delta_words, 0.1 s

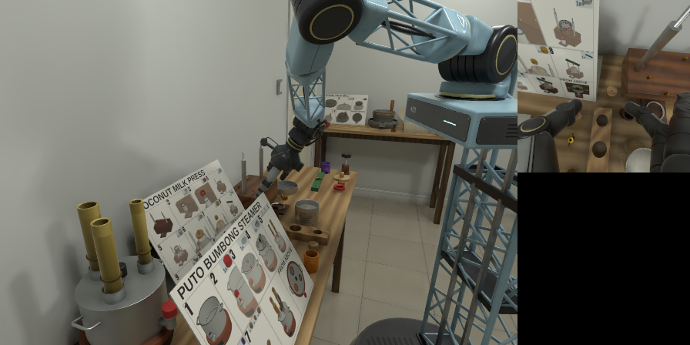R 19 429 1053, -51 85 16, 31 1 95, 74, tips 0 -50 176, 30 122 159, 0 47 178, -30 124 157. Base. Camera 605, 0 34 94, 100 1 0

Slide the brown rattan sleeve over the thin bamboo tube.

R right 24 down 27 away 41 cw 3 tipright 1 open 1t500500500i500503498m500500500r500500500 B500500500
